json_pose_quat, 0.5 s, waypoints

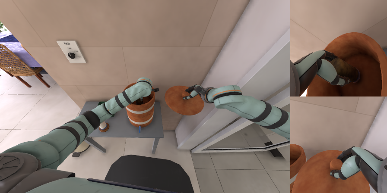R 458 -163 372, 18 54 -82, 95 -32 0, 27, tips 12 19 105, 17 60 105, 2 57 105. L 508 100 268, 1 1 -100, -84 -55 -1, 51, tips 13 -8 105, 19 -71 106, 3 -71 106. Base. Head 7 47. Camera 91 7 758, 65 8 -76, 12 -99 -1
{"right": {"position": [0.458, -0.163, 0.372], "rotation": [0.176, -0.775, -0.556, -0.243], "gripper": 0.027, "thumb": [0.012, 0.019, 0.105], "index": [0.017, 0.060, 0.105], "middle": [0.002, 0.057, 0.105]}, "left": {"position": [0.508, 0.100, 0.268], "rotation": [0.006, -0.880, 0.475, -0.001], "gripper": 0.051, "thumb": [0.013, -0.008, 0.105], "index": [0.019, -0.071, 0.106], "middle": [0.003, -0.071, 0.106]}, "base": [0.000, 0.000, 0.000], "head": [0.122, 0.821]}

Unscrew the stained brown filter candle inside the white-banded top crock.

{"right": {"position": [0.457, -0.162, 0.375], "rotation": [0.175, -0.776, -0.556, -0.243], "gripper": 0.013, "thumb": [0.015, 0.042, 0.098], "index": [0.017, 0.047, 0.102], "middle": [0.003, 0.047, 0.102]}, "left": {"position": [0.506, 0.101, 0.268], "rotation": [-0.002, -0.503, 0.865, 0.004], "gripper": 0.058, "thumb": [0.013, -0.004, 0.105], "index": [0.018, -0.075, 0.106], "middle": [0.003, -0.074, 0.106]}}
